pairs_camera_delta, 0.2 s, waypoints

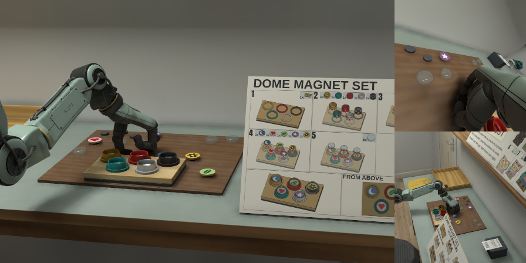R -156 67 1727, 3 95 32, 89 -17 43, 8, tips 23 36 128, 24 74 130, 8 52 86, -13 48 77. Base. Camera 622, -3 -95 -32

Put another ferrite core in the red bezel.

position x=+1 y=-18 z=-11 grip=-8 thumb thumb_x=+1 thumb_y=+6 thumb_z=-2 index index_x=+1 index_y=-8 index_z=-3 middle middle_x=+0 middle_y=+0 middle_z=-4 ring ring_x=+0 ring_y=+0 ring_z=-3
